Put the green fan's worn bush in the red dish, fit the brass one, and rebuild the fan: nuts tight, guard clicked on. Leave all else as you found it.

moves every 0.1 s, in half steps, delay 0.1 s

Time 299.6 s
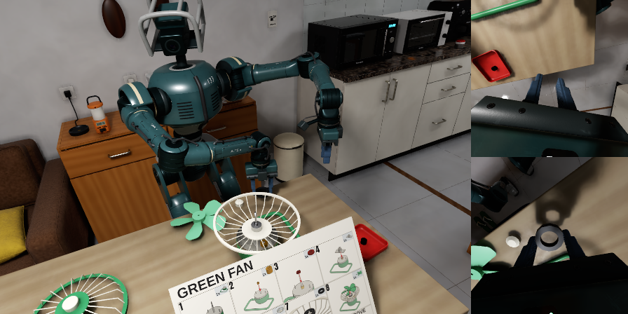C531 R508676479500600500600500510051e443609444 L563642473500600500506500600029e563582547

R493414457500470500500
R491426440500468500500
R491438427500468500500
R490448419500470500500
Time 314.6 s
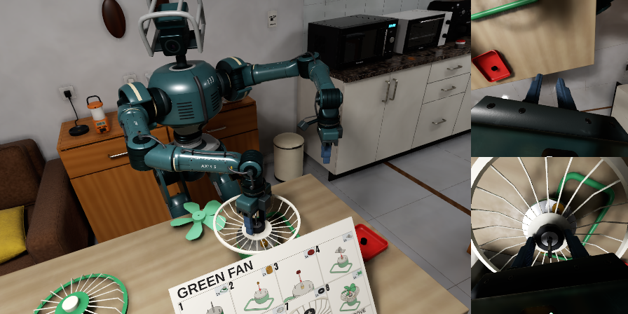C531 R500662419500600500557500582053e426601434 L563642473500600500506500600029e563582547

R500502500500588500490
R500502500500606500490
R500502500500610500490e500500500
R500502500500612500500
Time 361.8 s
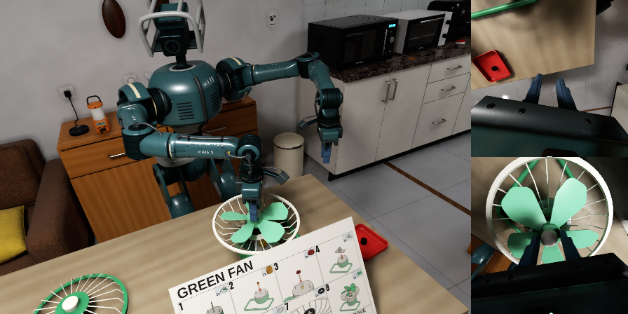C531 R500650419500600500508500400040e426593433 L563642473500600500506500600029e563583547

R500500500498390499500
R500498500498388499500
R500500500500388500500
R500500500499390502500e502498501
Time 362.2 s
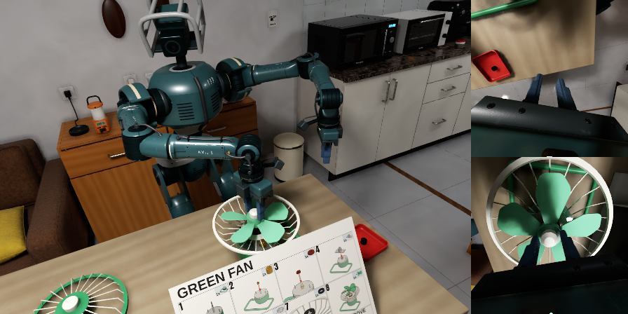C531 R500650419500600500579500438040e425593433 L563642473500600500506500600029e563583547

R500500500500390500500
R500498500500390500500
R500502500500390500500e500502500
R500500500498390499500
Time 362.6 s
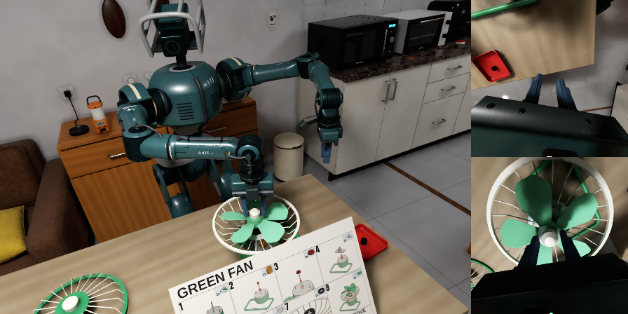C531 R499650419500600500600500506040e426594433 L563642473500600500506500600029e563583547

R500500500498390499500
R500502500500396500460
R500500500500436500500
R500500500500488500500e497494500
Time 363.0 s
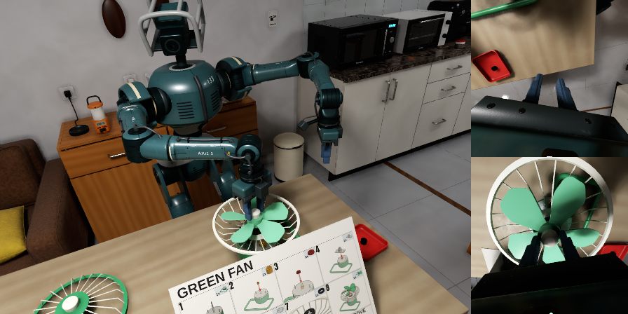C531 R500650419500600500560500580031e425595433 L563642473500600500506500600029e563582547

R498500499500544500500
R500500500500586500500
R500500500500604500500e497496500
R500500500500606500500
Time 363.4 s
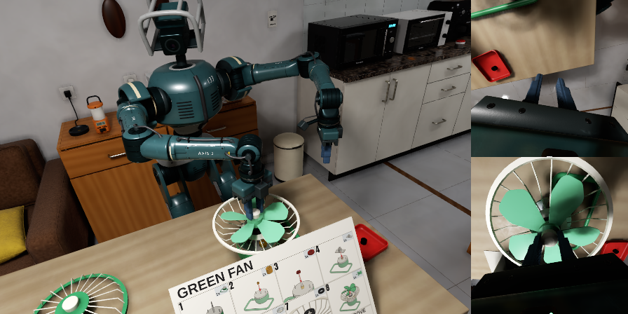C531 R500650419500600500581500559030e425594433 L563642473500600500506500600029e563582547

R500500500500606500500
R500500500500608500500e502494501
R500500500500608500500
R500500500502608501500
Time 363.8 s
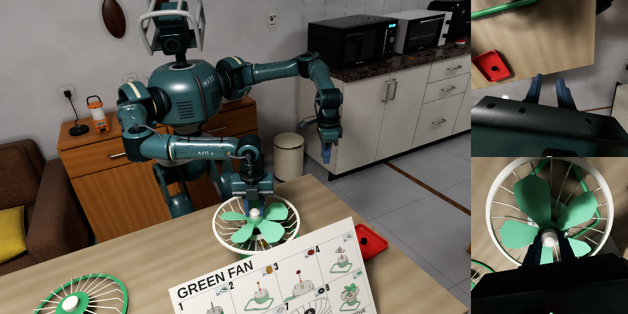C531 R500650419500600500599500483030e425593433 L563642473500600500506500600029e563582547

R500500500501606498500
R500500500500606500500e500496500
R500500500502608501500
R500500500501608498500
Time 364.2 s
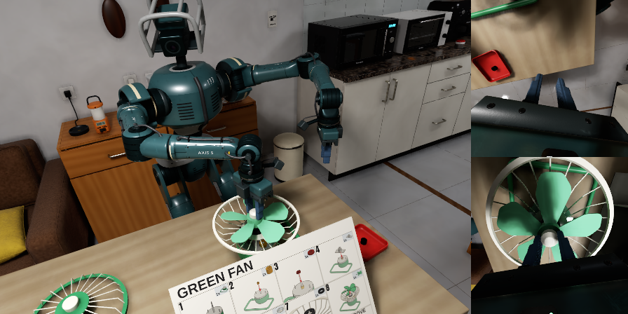C531 R499650419500600500557500418030e425593433 L563642473500600500506500600029e563582547

R500500500501606498500e498498499
R500500500500606500500
R500500500500608500500
R500500500501608498500e500492500
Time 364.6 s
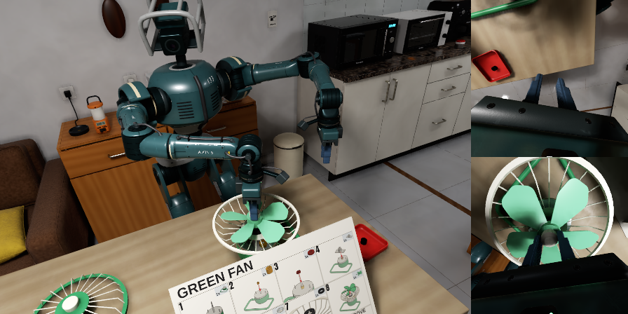C531 R499650419500600499480499402030e425592433 L563642473500600500506500600029e563582547

R500500500501608498500
R501500498501606498500
R501500498501606498500
R501500498501608498500e500496500
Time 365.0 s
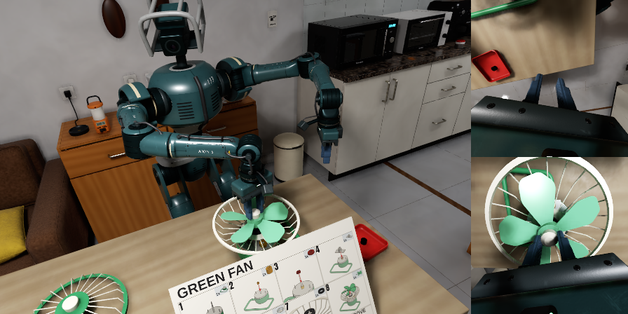C531 R499650419500600500411499454030e426592433 L563642473500600500506500600029e563582547

R501500498501608498500
R500500500501600498500
R500500500501562498500
R498500499501524498500
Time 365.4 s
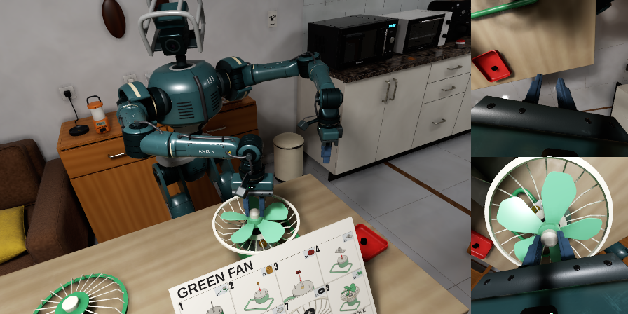C531 R500651419499600500402499520030e426591434 L563642473500600500506500600029e563582547

hold
hold
R500500500498540499500e500490500
R500500500498572499500
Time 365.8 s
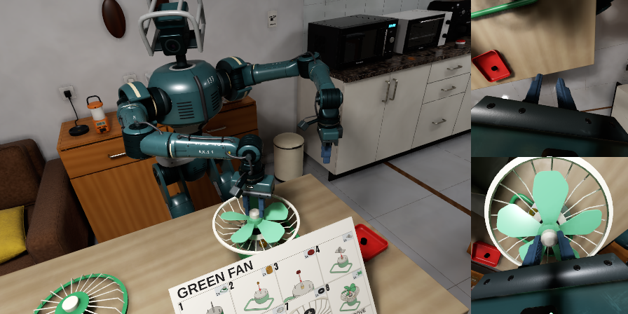C531 R500651419500600500406500533030e426591433 L563642473500600500506500600029e563582547

R500498500500556500500
hold
hold
hold
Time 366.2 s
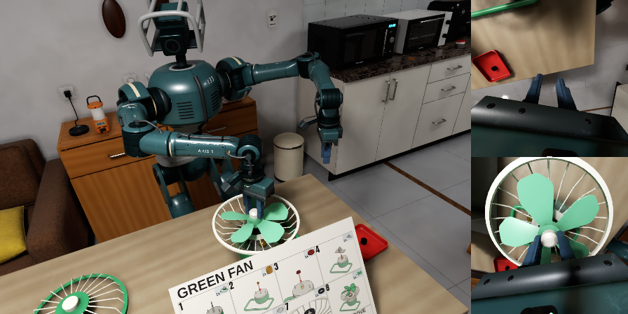C531 R499651419500600500419500559030e426590434 L563642473500600500506500600029e563582547

R501498498501506498510
hold
R500500500500504500500
hold
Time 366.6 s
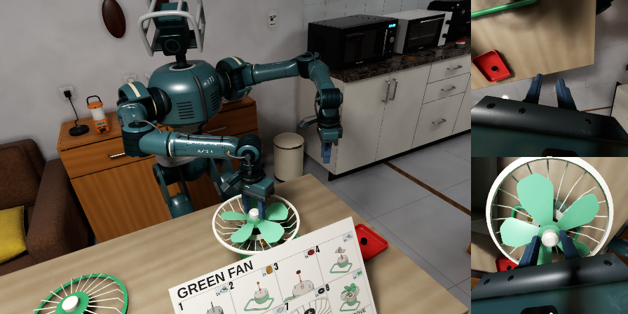C531 R500650419500600500421500561039e426590433 L563642473500600500506500600029e563582547

R500486500500500500500
R500460500500496500500
R476456492500492500500
R436476475500490500503
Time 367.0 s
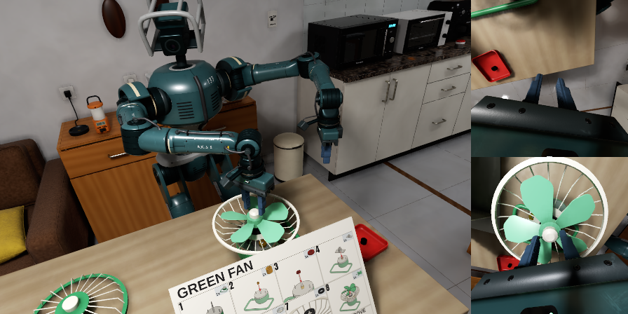C531 R499645419500600500419500559039e425589434 L563642473500600500506500600029e563582547

R404498460500490500500e409492477
R395510459500490500500
R397514460500492500500
R397514460500492500500
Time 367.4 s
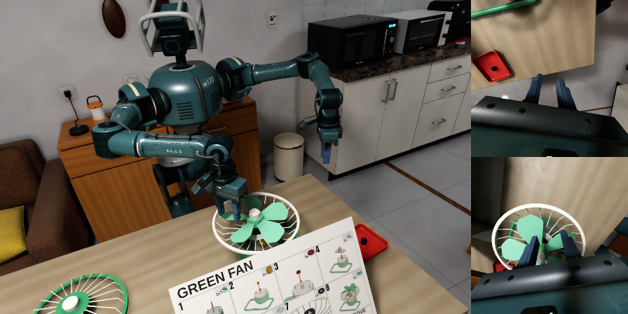C531 R479645411500600500415500553042e408587429 L563642473500600500506500600029e563583547

R395516459502490501504
R395516459500490503500e414504506
R397518460499492502500
R398518461500492500500
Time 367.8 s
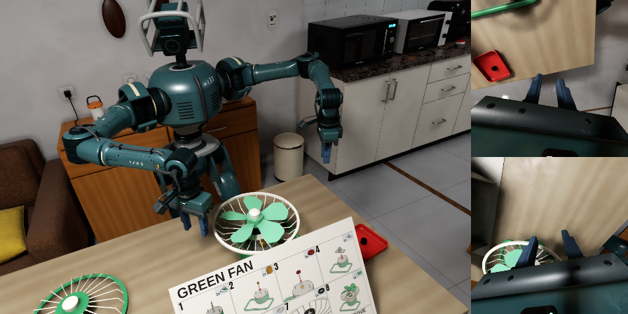C531 R457648402500600500412500547046e388589429 L563642473500600500506500600029e563582547

R397520460500492500503
R396520457500492500500
R397520460500490503500
R398518461500490503500e447502522
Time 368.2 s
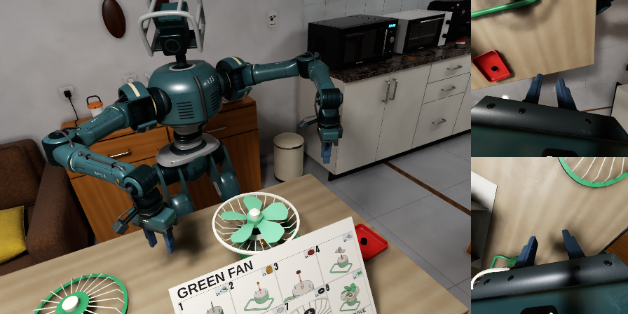C531 R434652393501600500409501542049e372592433 L563642473500600500506500600029e563582547

R397520460500492500503
R398520458500492500500
R397522460500492500500
R398522461499490502500
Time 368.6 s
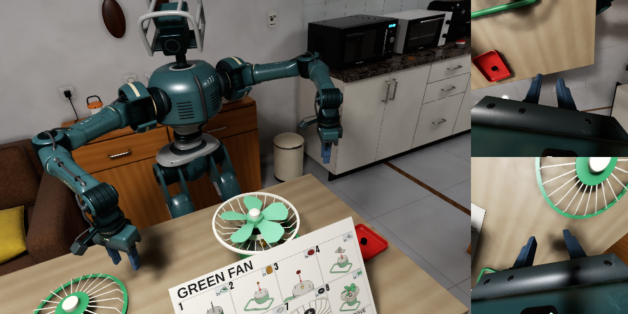C531 R409657383500600500406500535052e359594439 L563642473500600500506500600029e563582547

R398524461499490502504
R400526460500492500500
R400528460500492500500
R401532461499490502500
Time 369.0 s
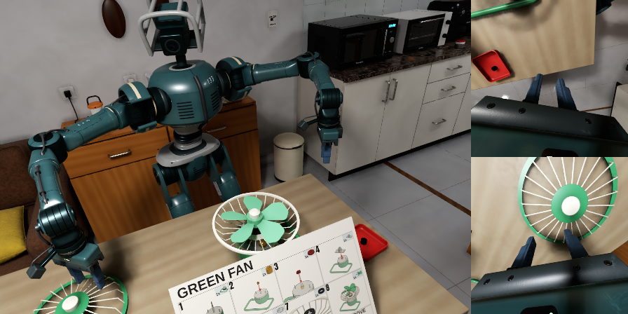C531 R390662375500600501404500529056e355596441 L563642473500600500506500600029e563582547

R424528471499492502500
R464514487e502498497
hold
R503498500
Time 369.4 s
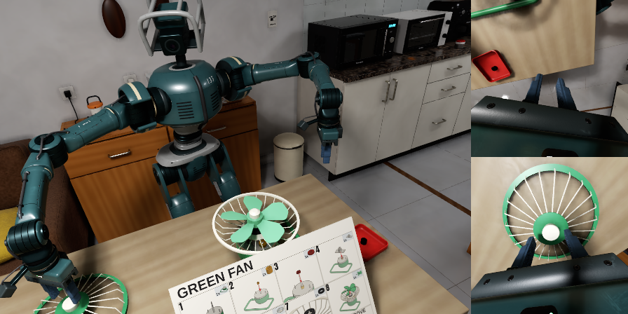C531 R377667370500600500403500525056e355598441 L563642473500600500506500600029e563582547

hold
hold
hold
R503502500
hold
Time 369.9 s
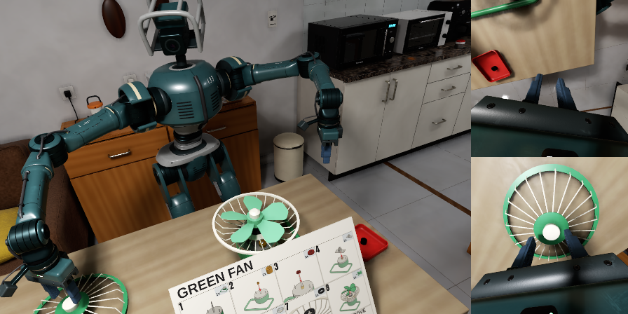C531 R377667370500600500403500525056e355597441 L563642473500600500506500600029e563582547

hold
hold
R496518505
R493536509
R492542507
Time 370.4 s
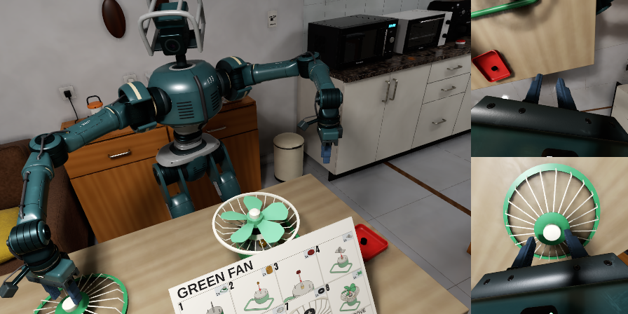C531 R377668371500600500403500525056e355598441 L563642473500600500506500600029e563582547

R497534500
R500520500
hold
hold
